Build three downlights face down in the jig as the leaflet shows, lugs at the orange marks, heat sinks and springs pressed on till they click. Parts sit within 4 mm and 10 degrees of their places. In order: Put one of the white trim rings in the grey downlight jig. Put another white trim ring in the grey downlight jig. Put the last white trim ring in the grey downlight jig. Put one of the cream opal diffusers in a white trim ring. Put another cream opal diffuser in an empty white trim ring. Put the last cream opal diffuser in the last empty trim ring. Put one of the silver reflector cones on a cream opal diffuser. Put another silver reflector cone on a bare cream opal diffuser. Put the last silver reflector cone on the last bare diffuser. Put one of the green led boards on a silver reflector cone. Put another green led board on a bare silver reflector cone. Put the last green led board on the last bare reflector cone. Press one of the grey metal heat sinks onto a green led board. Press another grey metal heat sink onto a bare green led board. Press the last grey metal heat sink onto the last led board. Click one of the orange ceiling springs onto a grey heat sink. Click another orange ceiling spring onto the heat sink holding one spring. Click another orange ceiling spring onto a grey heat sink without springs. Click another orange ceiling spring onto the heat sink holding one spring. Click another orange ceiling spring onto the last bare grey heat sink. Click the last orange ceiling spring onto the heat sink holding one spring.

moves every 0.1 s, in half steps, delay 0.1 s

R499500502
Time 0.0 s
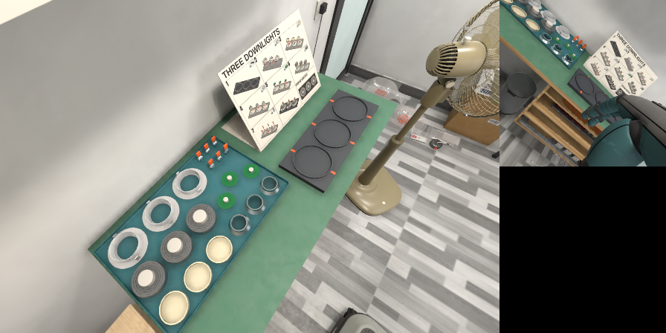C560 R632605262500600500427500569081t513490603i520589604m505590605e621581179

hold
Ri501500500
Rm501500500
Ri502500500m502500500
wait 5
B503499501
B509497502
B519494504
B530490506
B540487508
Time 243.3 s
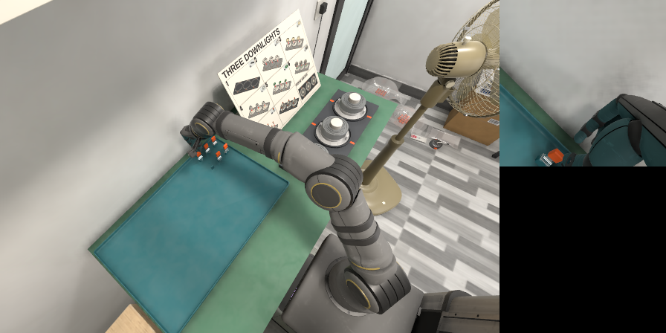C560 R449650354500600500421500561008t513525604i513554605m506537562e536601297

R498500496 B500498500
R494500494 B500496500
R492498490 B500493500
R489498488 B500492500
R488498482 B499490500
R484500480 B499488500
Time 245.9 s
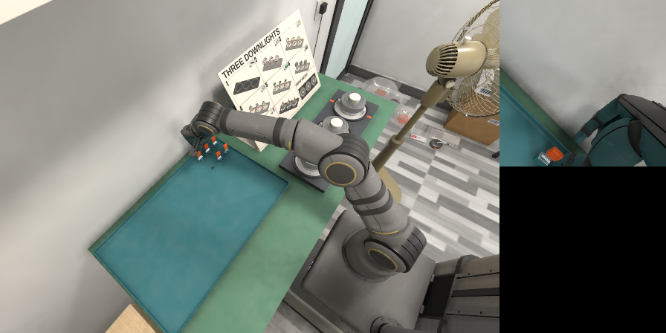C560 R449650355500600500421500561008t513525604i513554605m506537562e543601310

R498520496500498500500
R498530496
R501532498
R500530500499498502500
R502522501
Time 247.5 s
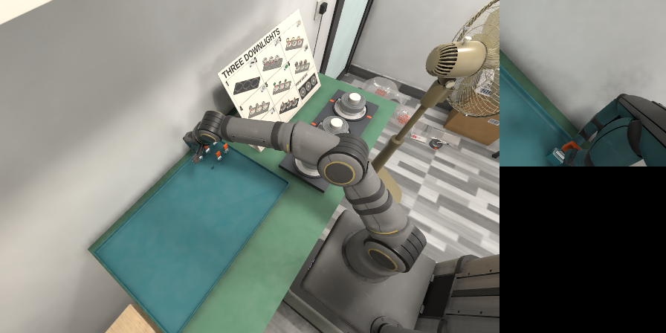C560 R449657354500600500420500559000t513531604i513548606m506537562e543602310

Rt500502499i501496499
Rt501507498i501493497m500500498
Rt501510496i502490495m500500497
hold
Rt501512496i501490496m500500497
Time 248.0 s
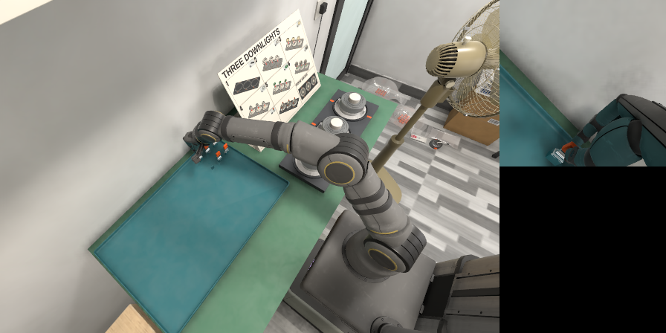C560 R449657354500600500420500559000t513532604i514546605m506537560e543602310

R502498501t501511496m500500497
R502494501
R502488501i502489496m500500497
R500484500
R500478500
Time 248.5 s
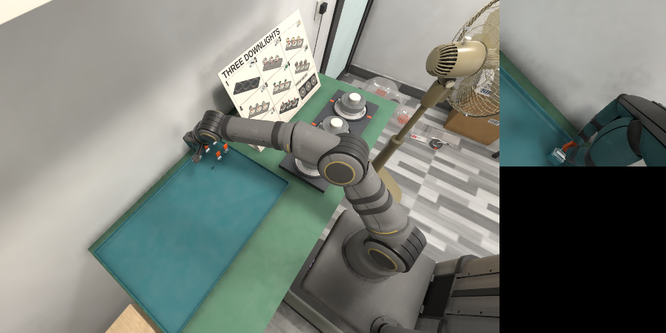C560 R449657354500600500420500559000t513533604i514546605m506537557e543602310

R500474500m500500498
R502468501
R502466501
R504452501m500501498
R509432497
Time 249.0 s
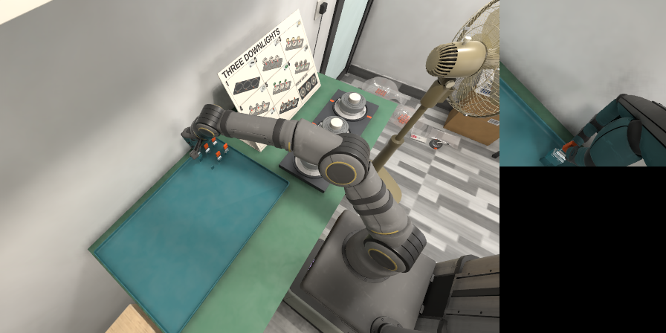C560 R449651354500600500420500559000t513533604i514546605m506537554e544601310

R532418485502500501500
R564420468
R596438453
R616460445500502500500
R624478440500502500500
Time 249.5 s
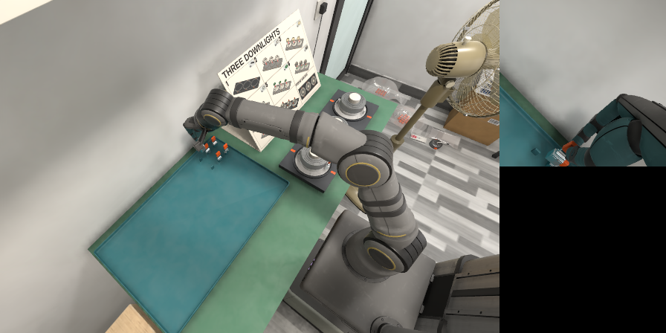C560 R458636350499600501419499559000t513533604i514546605m506538552e553592304

R626492440500502500500
R626498440
R628502441500502500500
R630502449
R633502459500502500500
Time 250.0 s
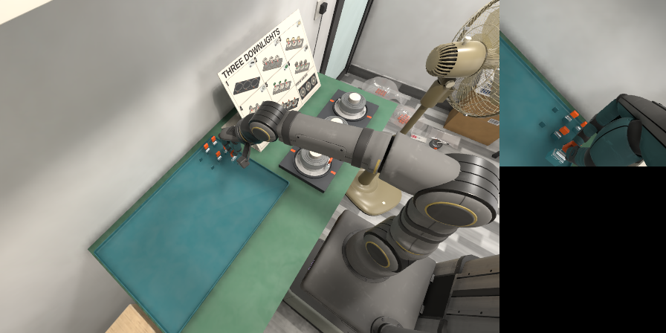C560 R484634336498600502420497560000t513533604i514546605m506538552e574581281

R634500479500500500500
R635500503500500500500
R627500536499500502500
R613500568499502502500
R598504594t503510497
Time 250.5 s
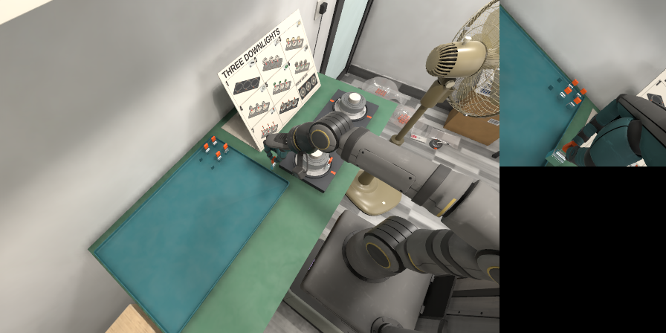C560 R513634333496600503421495561000t513533604i514546605m506538552e590584260

R588510609
R575522605
R558538589
R540546560
R519546532503502499500
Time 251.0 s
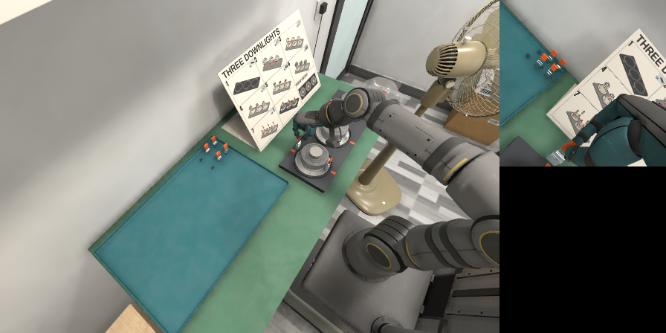C560 R532637353495600502421495561000t514532604i514546605m506538552e589582268

R507532512
R501518503
hold
hold
hold
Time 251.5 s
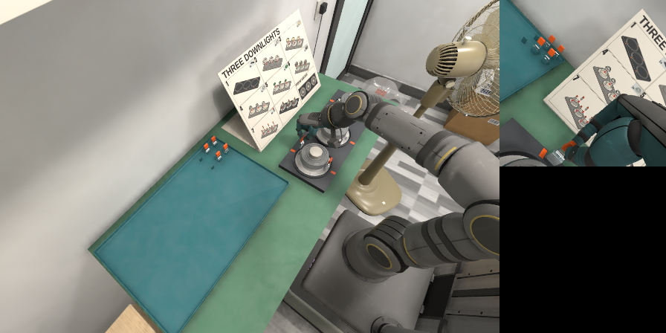C560 R534643357496600503421495562000t514532604i514546605m506538552e588582271

hold
hold
R497500501
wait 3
R499502502498498499500t501511496
R498506503497492498500
R498510506494486494500
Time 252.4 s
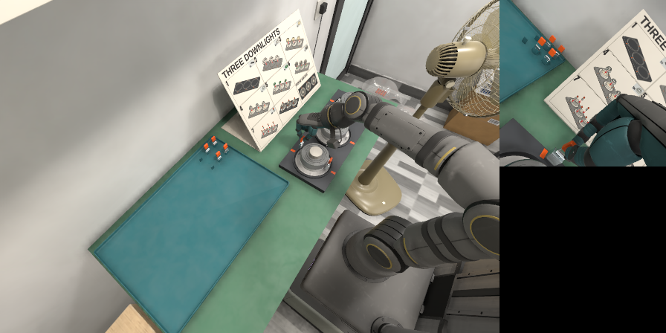C560 R534643357496600503421495561000t514532604i514546605m506538552e588582271

R498512506496486495500
R499512504
R499512502
R500514500
R499514502
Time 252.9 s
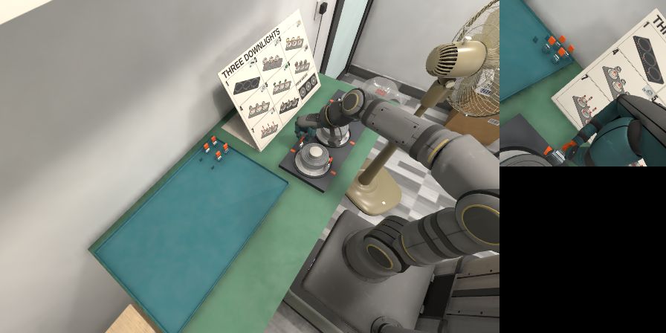C560 R534646357498600501417498556000t513533604i514546605m506538552e586581274

R499514502
R499514502
R500514500
R500512500
R499508502
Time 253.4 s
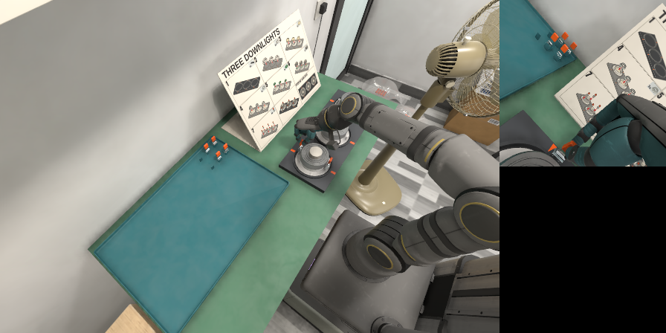C560 R534649357498600501417498556000t513533604i514546605m506538552e586581275

R499506502
R499506502
R500508500
R499508502
R499510502
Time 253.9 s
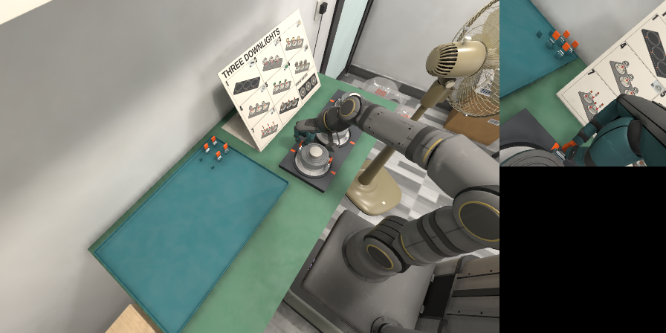C560 R534651357498600501417498556000t513533604i514546605m506538552e586581275

R499510502
hold
R500504500
hold
hold
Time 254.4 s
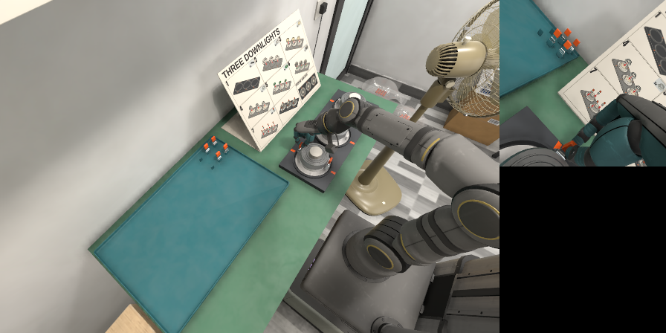C560 R534652357498600501417498556000t513533604i514546605m506538552e585581276

hold
R499500502498500499500t502515494i503485494m500500501
Rt502520491i504480491
R499502502t502520491i502479490
R499506502
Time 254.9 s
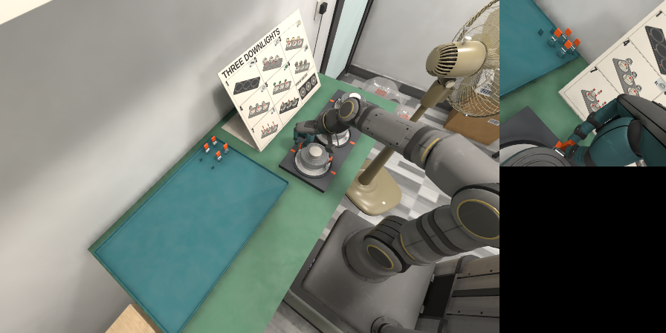C560 R534652357499600500417499556000t514533604i517546606m506538553e585581276

R502512501t503520491
R502514501
R502516501
R499518502
R499520502
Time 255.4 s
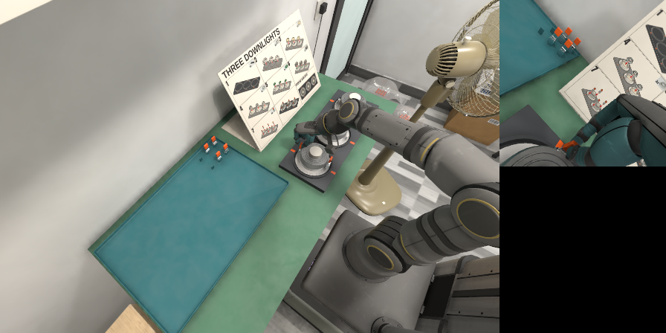C560 R534653357498600500417498556000t513534604i514546605m506538553e585581276

R500520500
R499500502
hold
hold
hold
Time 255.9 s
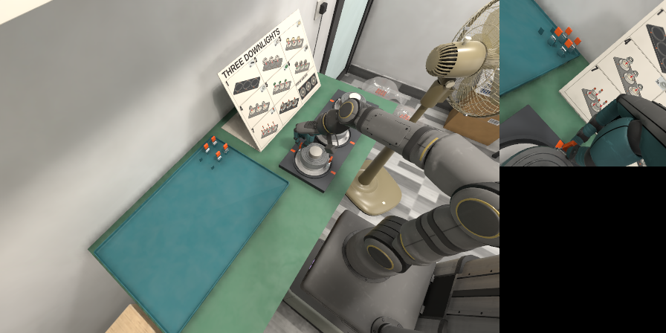C560 R534653357498600500417499556000t513533604i514546605m506538553e585581276

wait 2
R500500500t502513495i502486494
Rt500503499i500497499
R500498500t500499500i500501500
R499496502t500499500i499501500
R499488502t500498500i500502500
R499480502t500498500i500502500
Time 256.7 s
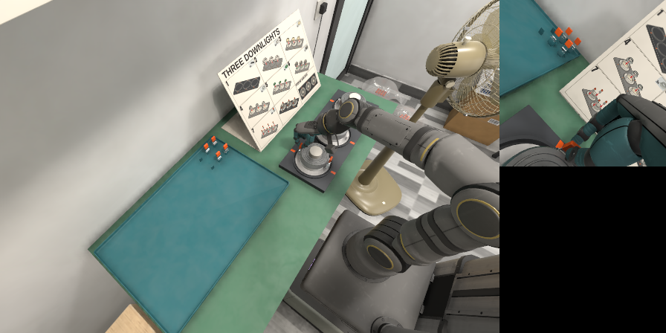C560 R534653357499600500417499556000t512532604i514548606m506538553e585581276

R498472499t500494500i499506500m500500502
R494468494m500497504
R480464472m500498504
R464462450m500500502
R445470420500502500500m500499503
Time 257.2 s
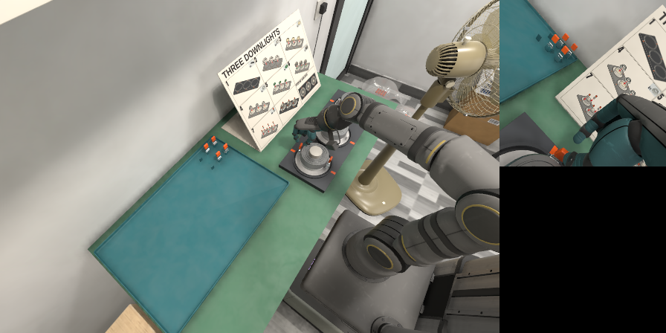C560 R533647356499600500417499556006t512526604i513553606m506536557e586581274

R433480405m500499503
R419492401498504499500m500499503
R408496410
R393500436498504499500m500500502
R381500466m500501502
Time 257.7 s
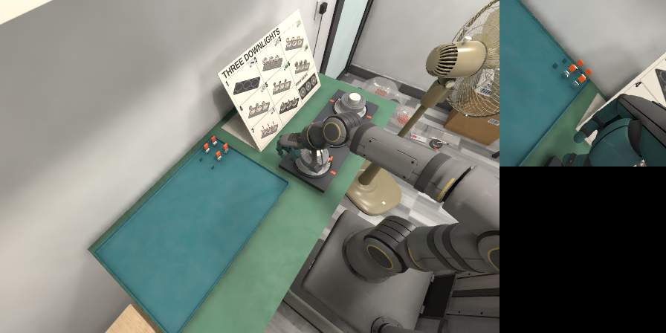C560 R518643337499600500418499557007t512525604i513554606m506535560e590583264

R374502503500502500500
R372502530500502500500
R376502552
R382502566499504502500
R385506575
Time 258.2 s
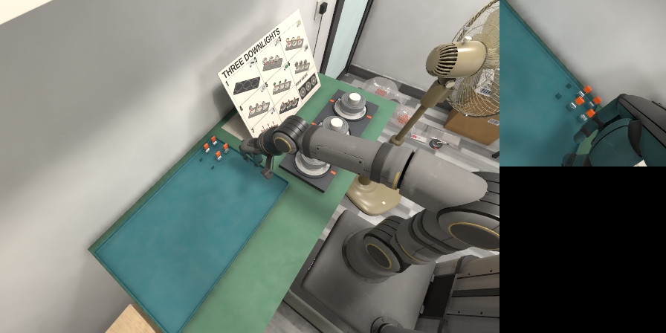C560 R492643336501600500419501559008t512525604i513554606m506536562e577581278

R390512576500504500500
R401520569
R420528560502502501500
R448530542
R471530526
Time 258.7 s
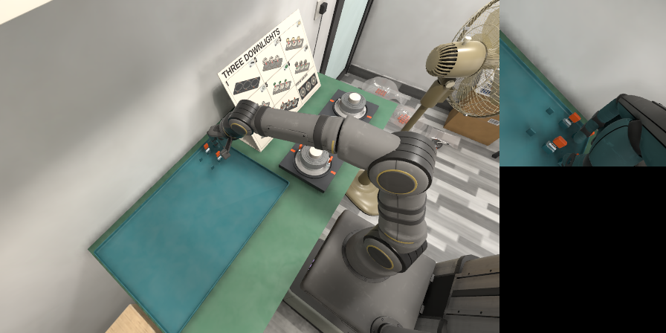C560 R469646350501600499421502561008t512525604i513554606m506536562e559588299

R487520513
hold
hold
hold
hold
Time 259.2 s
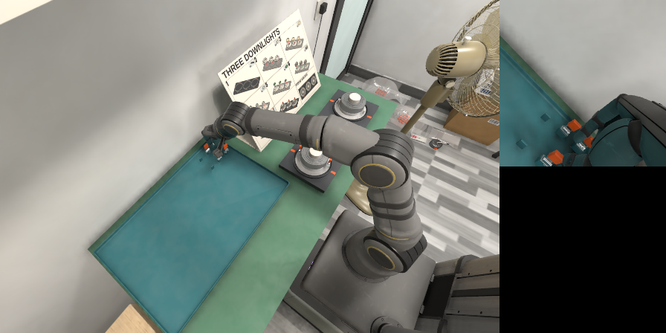C560 R465650353500600500421500561008t512525604i513554606m506536562e556590303

hold
R502500501
R503498502
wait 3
R500512500
R500522500500498500500
